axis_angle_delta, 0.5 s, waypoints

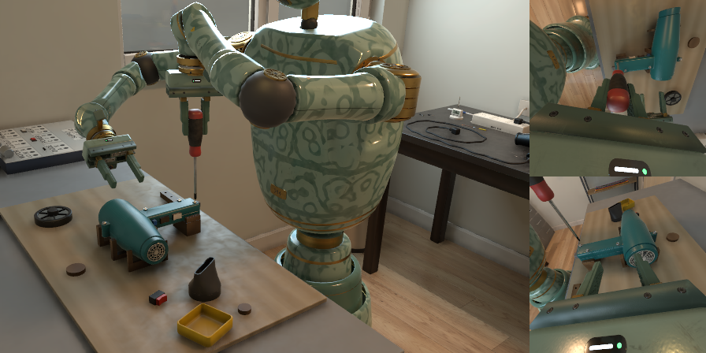R 473 -158 120, 0 91 -42, 100 1 1, 56. L 367 -34 254, 0 0 -100, 94 -35 0, 29. Base. Camera 926 902 586, -58 -72 -37, -79 61 4

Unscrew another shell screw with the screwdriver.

right position: 0.0 0.0 0.0
left position: -0.3 -0.7 -0.8; rotation: -0.04 0.01 -1.00 0.5; gripper: 0.1
